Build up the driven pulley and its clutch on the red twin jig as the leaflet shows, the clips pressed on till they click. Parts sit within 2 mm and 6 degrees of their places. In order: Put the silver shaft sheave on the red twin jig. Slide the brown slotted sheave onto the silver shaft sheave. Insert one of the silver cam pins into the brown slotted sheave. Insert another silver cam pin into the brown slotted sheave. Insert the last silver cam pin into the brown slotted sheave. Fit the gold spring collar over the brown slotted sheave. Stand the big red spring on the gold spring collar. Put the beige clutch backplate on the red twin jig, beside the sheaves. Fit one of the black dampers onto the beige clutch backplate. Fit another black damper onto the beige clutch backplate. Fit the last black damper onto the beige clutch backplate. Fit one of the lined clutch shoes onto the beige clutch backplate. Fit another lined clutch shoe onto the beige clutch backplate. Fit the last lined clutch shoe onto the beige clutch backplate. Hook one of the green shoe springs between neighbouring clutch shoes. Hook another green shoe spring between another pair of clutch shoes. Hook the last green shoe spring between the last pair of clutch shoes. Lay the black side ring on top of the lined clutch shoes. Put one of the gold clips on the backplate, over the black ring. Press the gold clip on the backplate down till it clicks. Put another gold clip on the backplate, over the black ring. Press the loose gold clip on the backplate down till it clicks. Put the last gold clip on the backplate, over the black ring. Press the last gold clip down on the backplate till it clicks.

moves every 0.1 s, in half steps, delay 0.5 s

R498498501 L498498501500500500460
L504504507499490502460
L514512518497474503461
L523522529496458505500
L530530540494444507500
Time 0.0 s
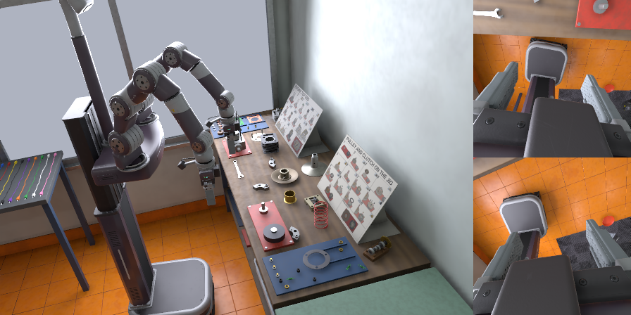C532 R451717544500600500507500400094e416602559 L468720632499600500508500400094e423612649

L536534541492436506500
L538534542492436506500
L538532542492436506500
L538532542490434506500
L538534542489436503500
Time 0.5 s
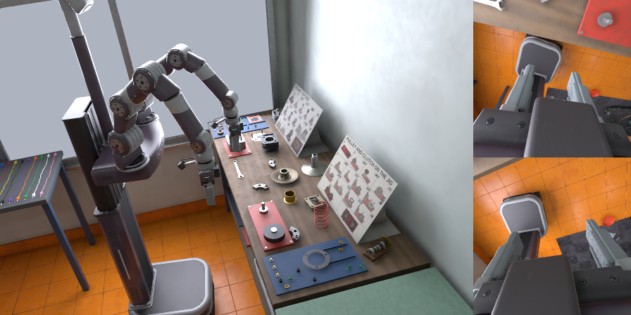C532 R451717544500600500507500400094e416602559 L473725637495600497536499407050e429617652

L538534542489436501500
L541534540490434499500
L543532541490434499500
L542532543490436497500
L542532543491436495500
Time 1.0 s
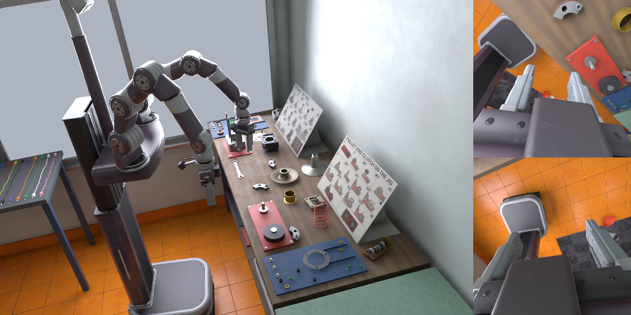C532 R451717544500600500507500400094e416602559 L485735649495599484587496450050e438628662

L543534541489436495500
L544532542490434493500
L544532543492434492500
R498498501 L543532545492436492500
L543532545492436492500
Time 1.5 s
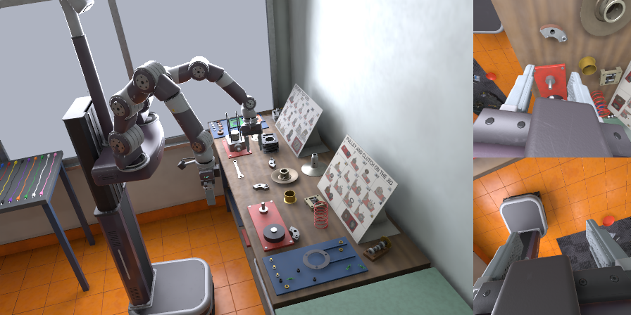C532 R451717544500600500507500400094e416602559 L497745660508597476599494510050e442638672

L543532545494434490500
L543532545497434489500
L543530547497434487500
L541528547497438487500
L540528544499442489500
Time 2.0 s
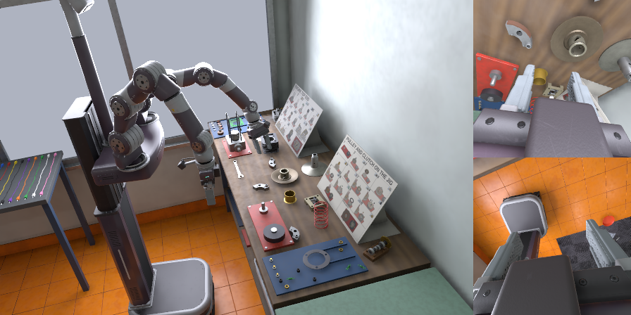C532 R451717544500600500507500400094e416602559 L508753671526594478579492561050e445648678

L530522535501452490500
L519510522500470492500
L508502508502484494500
L501498502
hold
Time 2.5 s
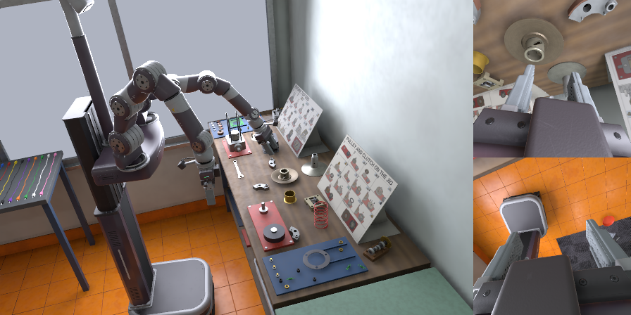C532 R451717544500600500507500400094e416601559 L519762684542591496531490595050e447659680

hold
hold
hold
L498498501
L495498503
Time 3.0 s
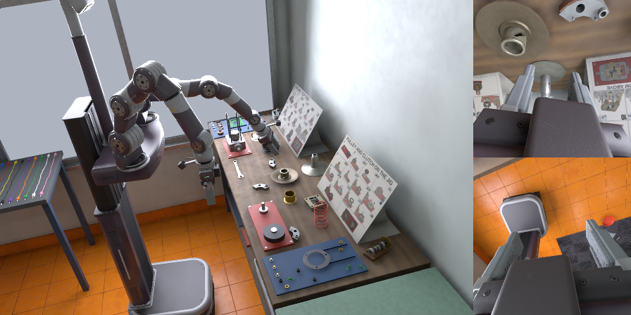C532 R451717544500600500507500400094e416601559 L522764687545589504515488598050e447662679

hold
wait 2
B503498501
B511493504
L501498498499500502500 B521486508
B531479512
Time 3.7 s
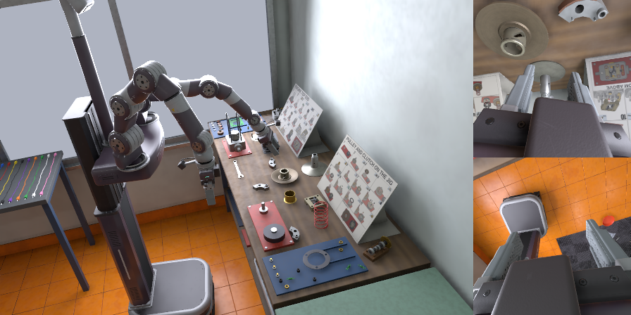C532 R451717544500600500507500400094e416602559 L522764687545589504516488598050e447662679

B540474516
B547470518
B552467520
B554466521
B554466521
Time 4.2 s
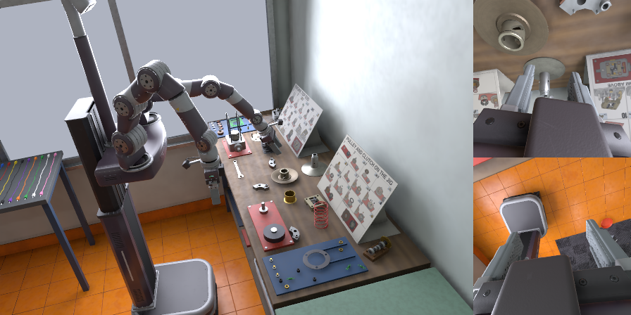C532 R461716542501600500509500400094e426602555 L528764686545589504514488598050e455662676

B550468519
B545471517
L493496502 B538475515
B530481512
B519488508
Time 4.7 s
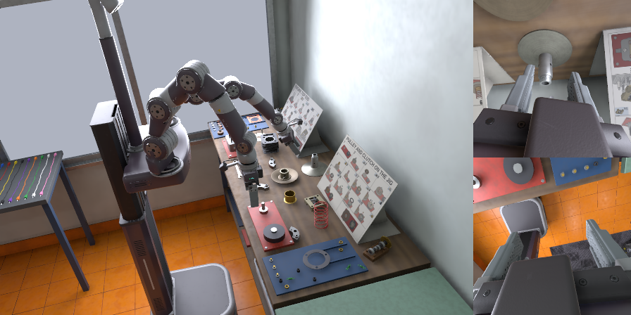C532 R497717535500600500517500401094e460602546 L553764683544589508506488599050e479662668

B508494503
hold
hold
hold
hold
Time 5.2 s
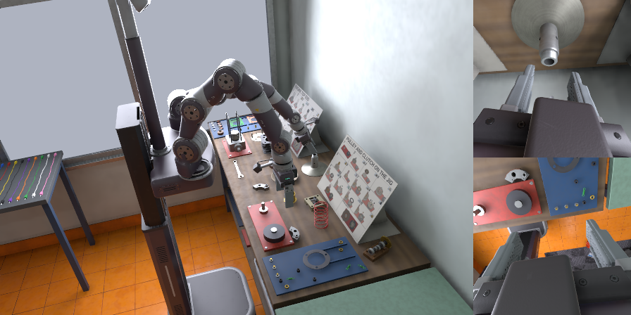C532 R521717531500600500522500402094e482601541 L569764683543589510501488599050e496661664

hold
hold
hold
hold
L492520500488502505500
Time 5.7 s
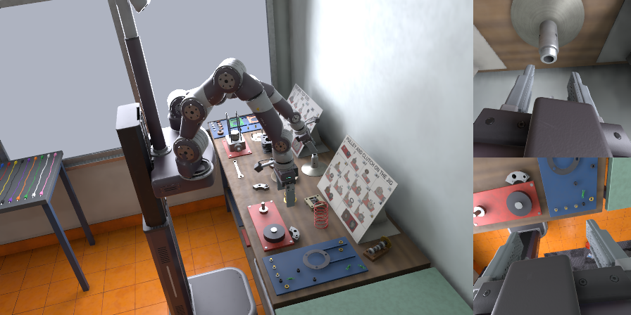C532 R520717531500600500522500402094e483602540 L569764683544589510501488599050e497662664

L493542496477506508500
L495556495482506505500
L499560498
L498554499498500499500
L496542501
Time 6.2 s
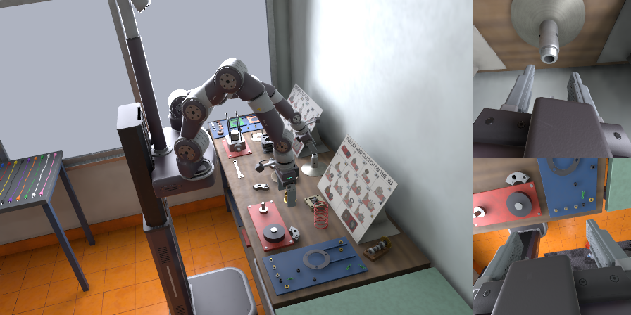C532 R520717531500600500522500402094e483601540 L568767682541591505502494600050e496664665

L496522501
L498506501501500498460
L498500499500500500460
L498498499500500500467
hold
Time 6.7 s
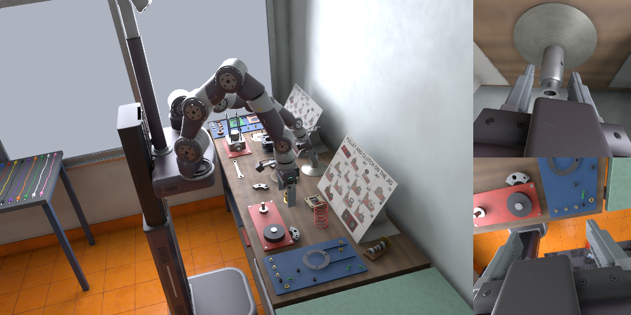C532 R520717531500600500522500402094e483601540 L568781682540592498504500600050e494682666

L498494499
L495470496500504500500
L490444491500510500500
L479432471501530498500
L458440451501550498500
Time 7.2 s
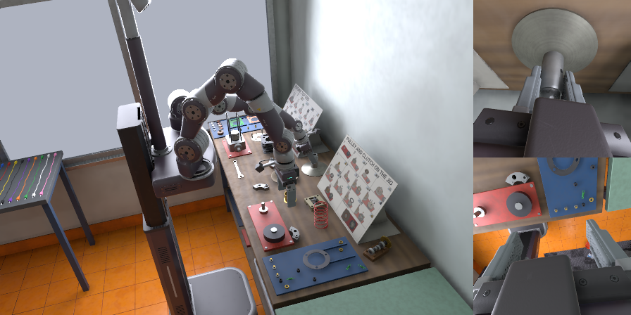C532 R520717531500600500522500402094e483602540 L568781682540592499504500600033e494684666

L450458442500560500500
L448476440499562502500
L448486440500562500500
L450486440498562499500
L448484440498562499500
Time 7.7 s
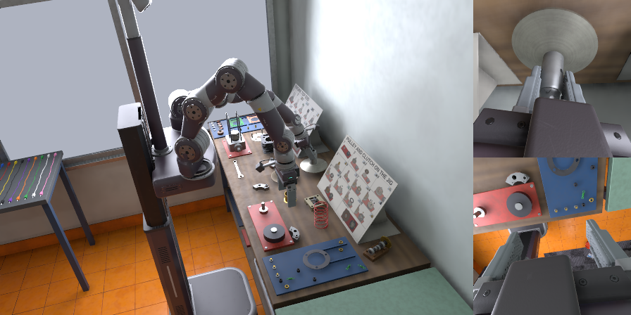C532 R520717531500600500522500402094e483601540 L564771676539591490525499597033e495666667

L448484442500564500500
L446484441500564500500
L446486441500562500500
L447486444500562500500
L447486446498562499500
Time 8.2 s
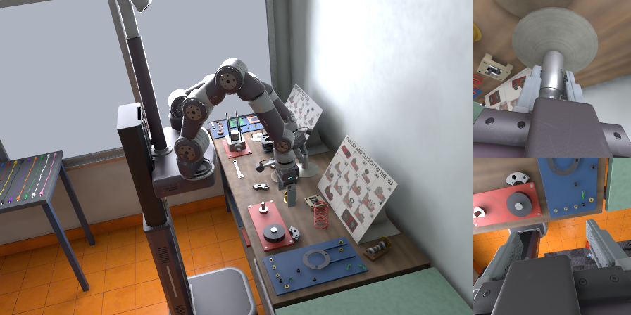C532 R520717531500600500522500402094e483601540 L549767658525592469578500563033e494658665

L447484444498564499500
L445486445500564500500
L445486445500562500500
L445486445498562499500
L447484446498562501500
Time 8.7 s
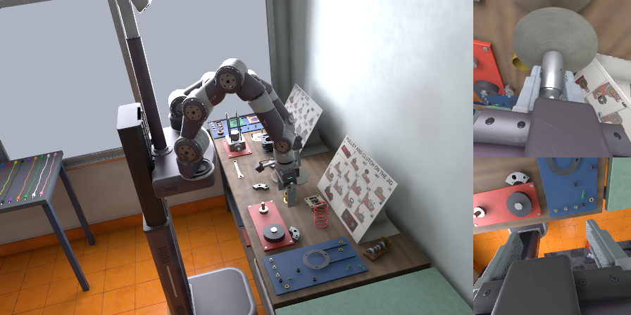C532 R520717531500600500522500402094e483601540 L537764644506592460599500515033e495653659

L446486448499562502500
L448486450500562500500
L448484450500562500500
L448486450499562502500
R498498501 L449486451498562501500
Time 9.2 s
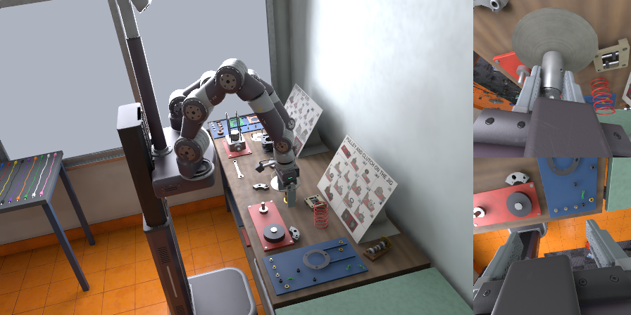C532 R520717531500600500522500402094e483601540 L523762629483592463591500458033e495650648

L449486451498562499500
L449486452500562500500
L451488453500562500500
L452494455499558502500
L464512465499544502500
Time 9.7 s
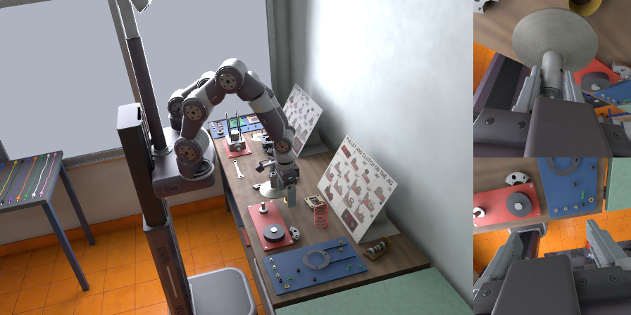C532 R520717531500600500522500402094e483602540 L510759616466592479552500415033e494647633

L477528479499528502500
L488522490498514499500
hold
L498496501500500500500
hold
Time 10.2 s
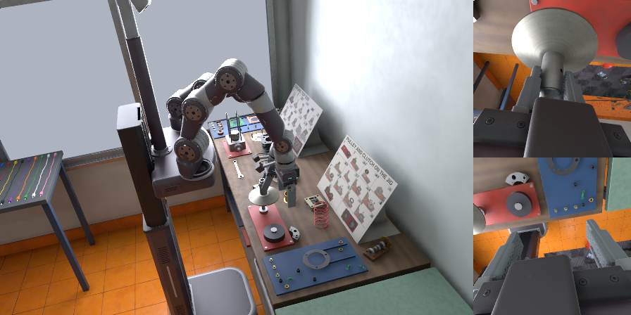C532 R520717531500600500522500402094e483602540 L498760603459591501498501400033e489646616

hold
L502502499499498502500
L504508499501498504500
L502510501
L500510500
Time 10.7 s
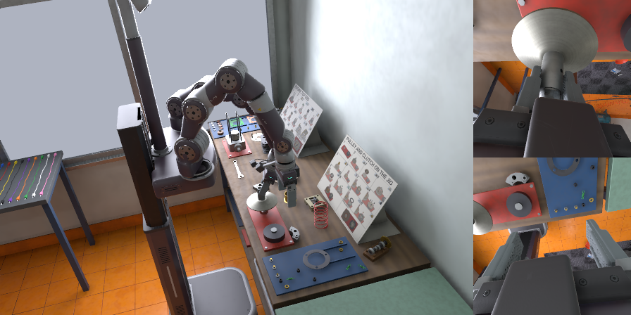C532 R520717531500600500522500402094e483602540 L497763602460591502495500400033e489649614

L498510499
L498508501
hold
hold
L498496501499500502500
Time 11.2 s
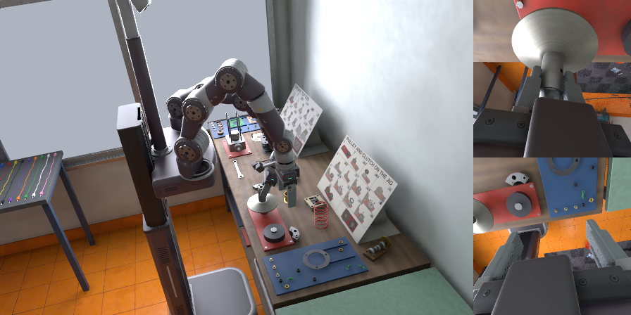C532 R521717531500600500522500402094e483602540 L498766601458591502495500400033e490653613

hold
hold
L498512501
L498528501
L498528501
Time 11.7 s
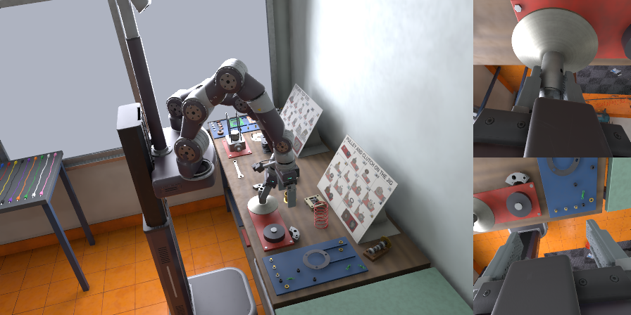C532 R521717531500600500522500402094e483602540 L498768602458591502495500400033e490655613

L498520501
L498512501
L498506501
hold
hold
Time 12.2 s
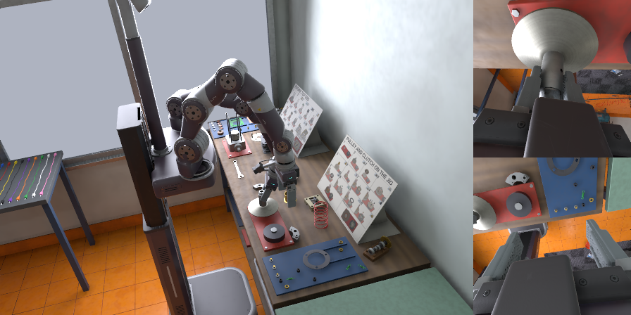C532 R521717531500600500522500402094e483602540 L498773602457590502495500400033e490660613

hold
L498504501500500500510
L498504501500500500508
hold
hold
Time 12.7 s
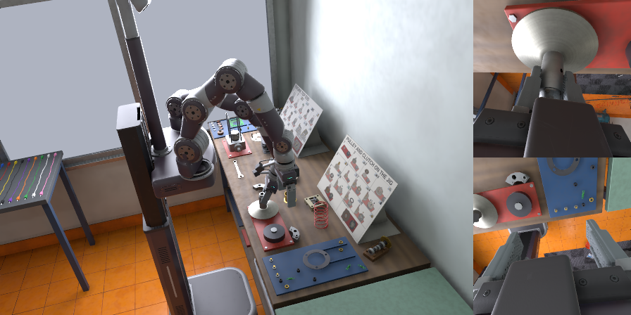C532 R520717531500600500522500402094e483602540 L498775602458591502495500400033e491662613

L498494501
L496470501
L497442503
L503420513501504498500
L509416527499510496521
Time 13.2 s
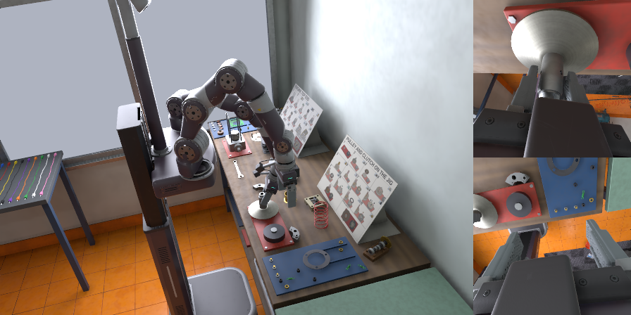C532 R521717531500600500522500402094e483602540 L498775602457590502495500400041e491662613

L523450558498520491500
L536492587498530485500
L543516599499536483500
L545524600499536483500
L543528599497536482500
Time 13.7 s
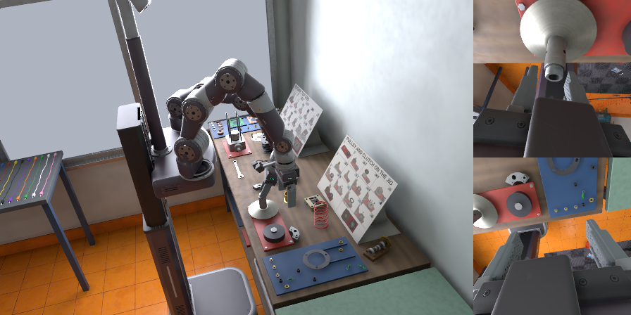C532 R520717531500600500522500402094e483602540 L500759605461592503490499400062e489647615

L543528599495536482500
L543526599494536484500
L543526597492536483500
L545526598492538483500
L543526597492538485500
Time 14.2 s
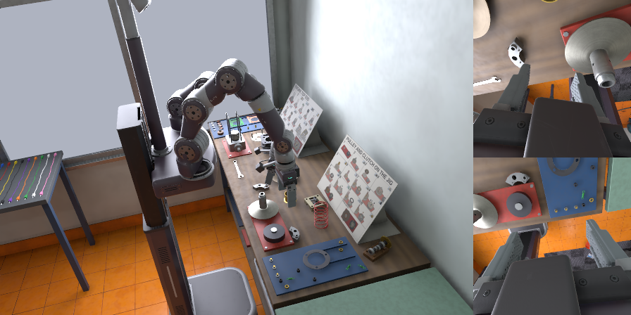C532 R521717531500600500522500402094e483602540 L510764629475596509463499407062e492646629

L543526593490536485500
L536524587489532487500
L527518568493524490500
L517510544496516493500
L509504521499508496500
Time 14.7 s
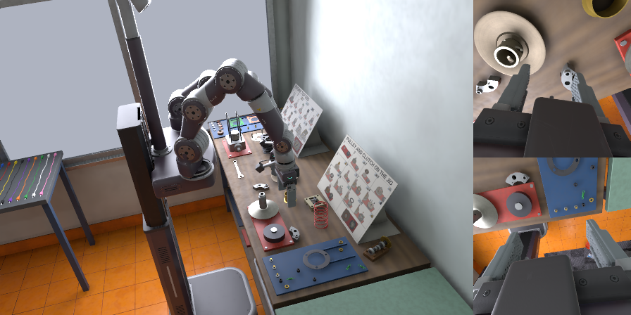C532 R520717531500600500522500402094e483602540 L521771654491599506434499425062e494651648

hold
hold
hold
L497520497
L497540495
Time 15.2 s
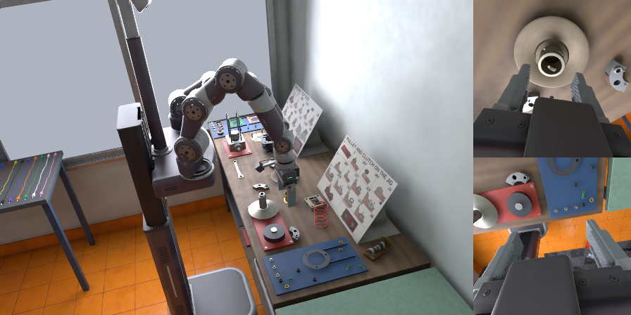C532 R520717531500600500522500402094e483602540 L528776669500600500421500439062e494657661

L497550497
L498548499
L498538499
L498524499
hold
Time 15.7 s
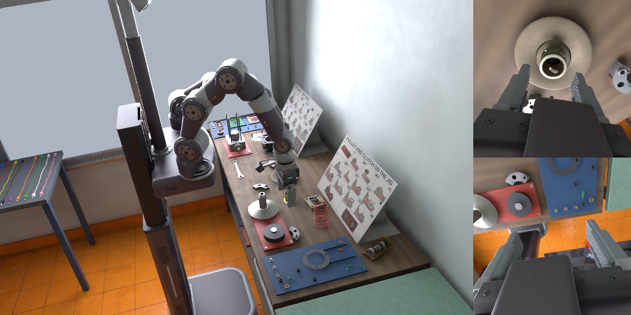C532 R520717531500600500522500402094e483602540 L528781668500600500421500439062e494661660

hold
hold
L498498499500500500460
L498500499500500500460
L498500501500500500460
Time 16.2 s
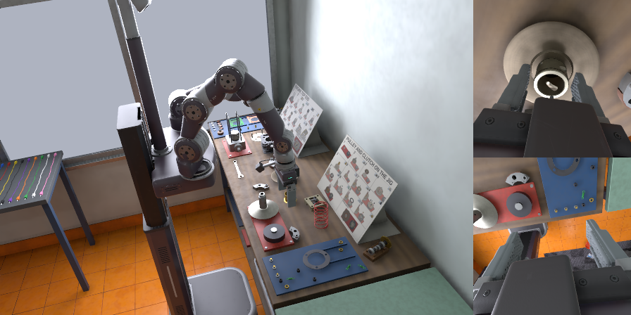C532 R520717531500600500522500402094e483602540 L527789668500600500421500439062e495670660

L498500501500500500490
L498494501501500498490
L497470497501500498490
L494440490500498500500
L483426466500492500500
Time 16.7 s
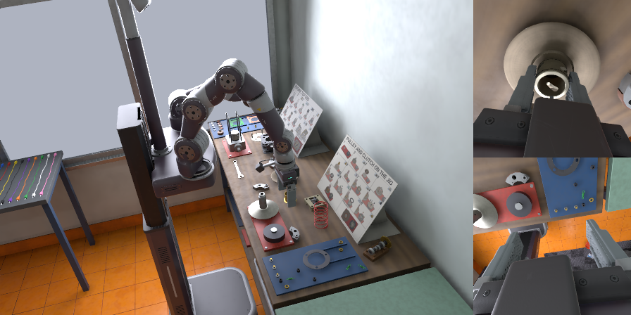C532 R520717531500600500522500402094e483602540 L528789668500600500421500439046e495670660

L471424442500484500500
L461434423498480501500
Re500502500 L458446413498478501500e497436443
L454452410499476502500
L454454410499476502500
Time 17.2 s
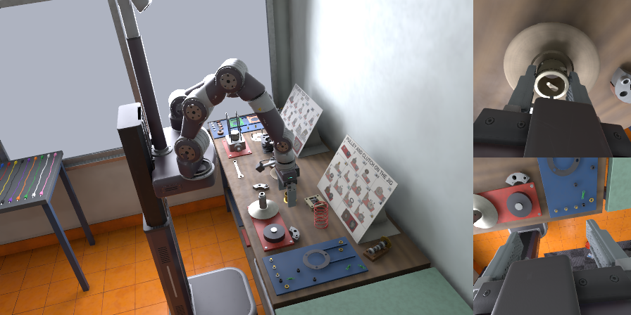C532 R521717532500600500522500402094e483602540 L526779665501600501422501437046e494659658

L454454410498476501500
L454452410498476499500
L454452410498476499500
L454454410498476501500
L454454410498476501500
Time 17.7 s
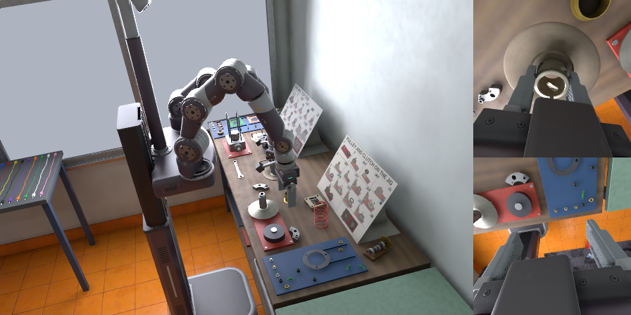C532 R521717531500600500522500402094e483602540 L516765642500600501437501422046e492641642

L454458412499476502500
L456476413499476502500
L460498420498480501500
L473524447498486499500
L486538477
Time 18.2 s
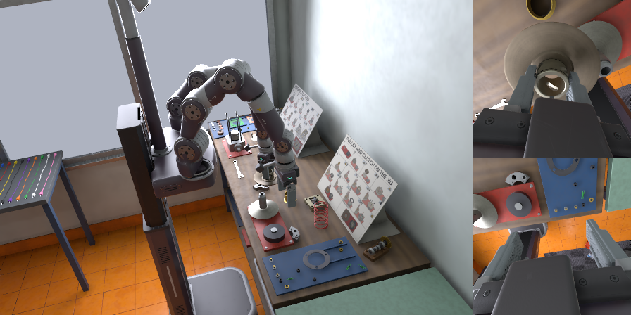C532 R520717531500600500522500402094e483602540 L505753618500600501457501410046e483629624

L493528496
hold
hold
hold
L498500499
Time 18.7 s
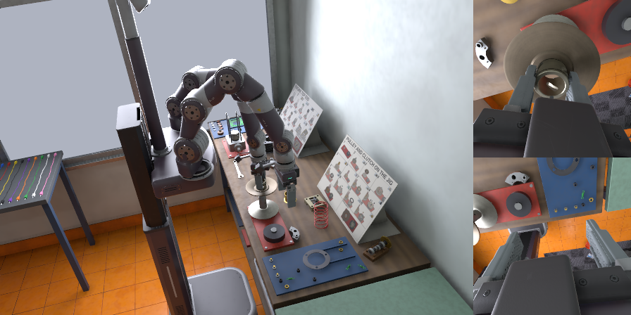C532 R520717531500600500522500402094e483602540 L497756602500600501471501404046e479631611

L498506499
L498514501500498500500
L499520502
L499518502
L498514501
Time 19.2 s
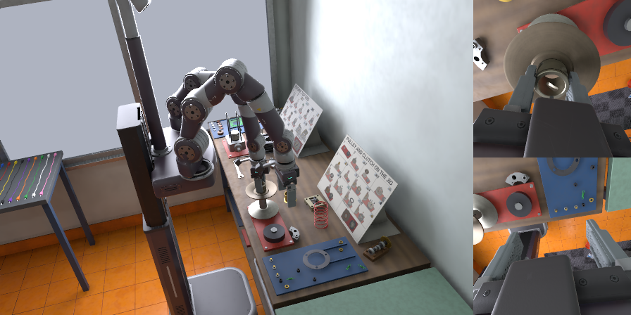C532 R520717531500600500522500402094e483602540 L497758602500600501471501404046e479633610

L498510501
L498510501
L498504501
hold
hold
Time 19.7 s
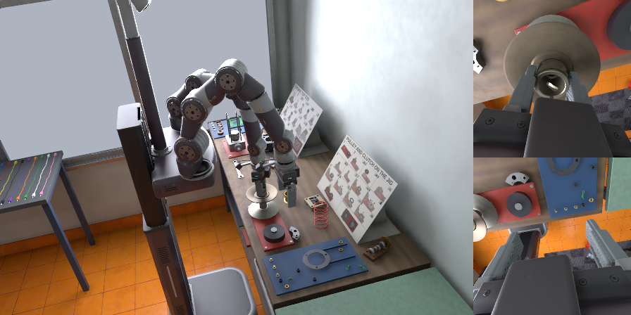C532 R521717531500600500522500402094e483602540 L497763602500600501472501404046e481637610

L498520501
L498544501
L498552501
L498546501
L498532501
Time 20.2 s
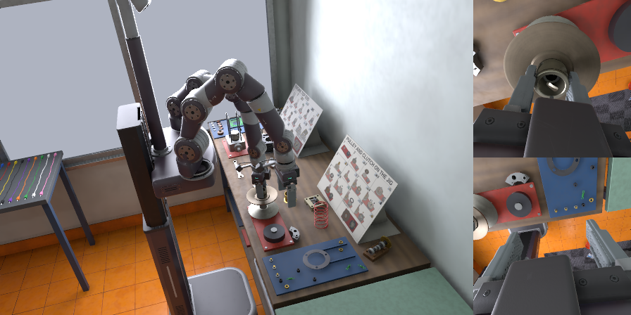C532 R521717531500600500522500402094e483602540 L497765602500600501472501404046e481639609

L498516501
L498504501
hold
hold
R487508496498492493460 L498500501500500500512
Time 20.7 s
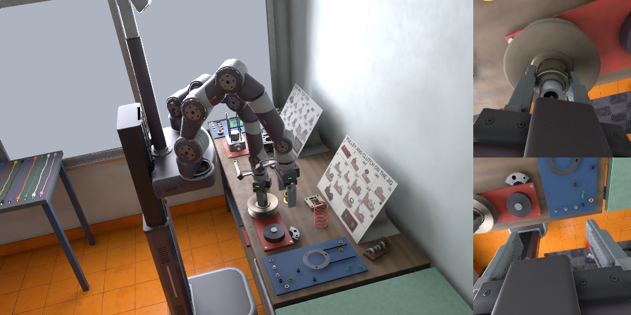C532 R521717531500600500522500402094e483602540 L497777602500600501472501404046e484651608

R477520492494484484460 L498496501
R482534491489484466460 L498470501
R491544493483488450461 L498438501
R494558492479490442500 L495414505500502500500
R490568491479490442500e536588477 L487402515500504500500e490452507
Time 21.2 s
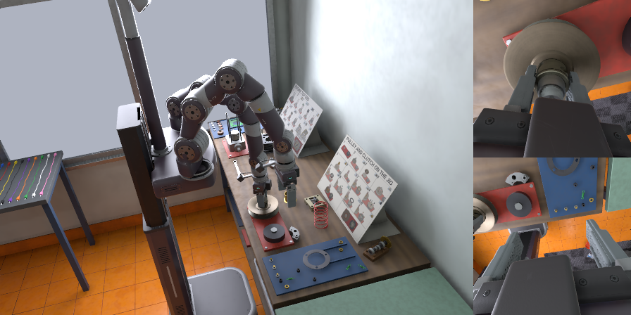C532 R519719530504600499526498403067e483602540 L497778602500600501472501404058e484652608

R484576491485490442500 L472416540500512500500
R479582494497490443500 L454436568500520500500
R474580503517486447500 L441456583499524502500
R473576509534480453500 L437470590501526502500
R470572510544476460500 L435474592501528502500e495472563
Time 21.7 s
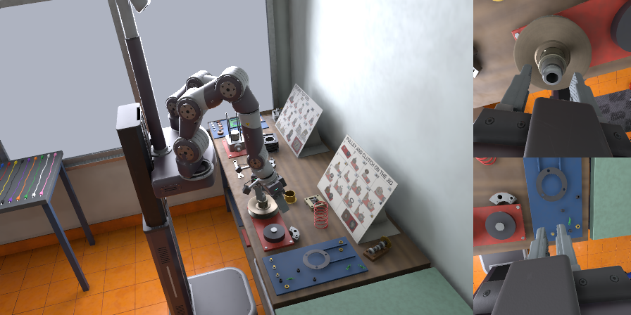C532 R517733528543589488530473408016e486612537 L496762603500600500470500405058e481636610

R466570509549474466500 L435476592502528501500
R460576508549474472500 L438476595502526501500
R457582505544476477500 L436476596502526501500
R456582502531480478500 L437476592504526501500
R463578500519488478500 L441478585504524501500
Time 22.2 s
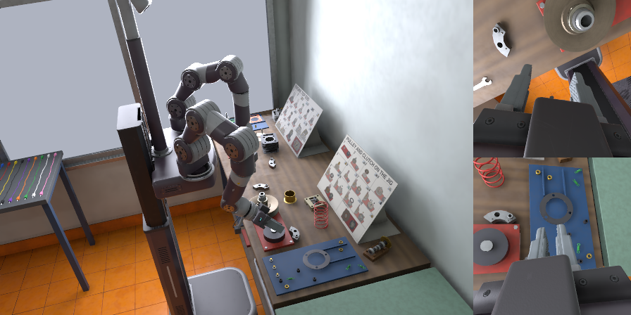C532 R512755527578562511531477408016e480654504 L481750623500600499450499413058e478622625

R477562500510496488500 L454484566504520501500
R489542501503498497500 L469490545504512501500
R498522501 L485494523502506501500
hold
L499500502
